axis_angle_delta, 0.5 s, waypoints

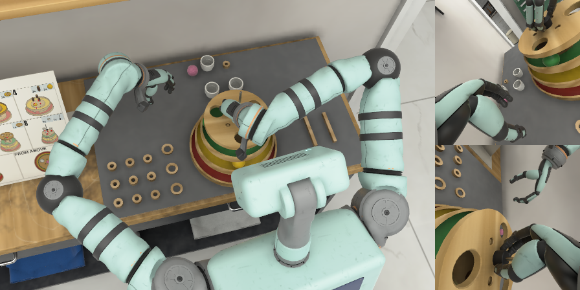R 479 -58 196, 21 -41 -89, 89 46 0, 19, tips 11 23 104, 20 55 104, 5 54 105. L 611 106 184, 0 0 -100, -39 92 0, 44, tips 12 -11 105, 20 -68 106, 5 -67 105. Base. Camera -42 256 1226, 40 -20 -89, -36 -93 5

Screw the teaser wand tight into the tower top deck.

right position: 0.1 0.1 -0.1; rotation: -0.02 0.00 -1.00 40.9; gripper: 0.4; thumb: 0.5 1.6 -0.5; index: 0.0 -0.3 0.0; middle: 0.0 -0.9 -0.4
left position: 0.0 0.1 0.0; gripper: 4.4; thumb: 0.0 0.0 0.0; index: 0.0 0.0 0.0; middle: 0.0 0.1 0.0
base: 0.0 0.0 0.0
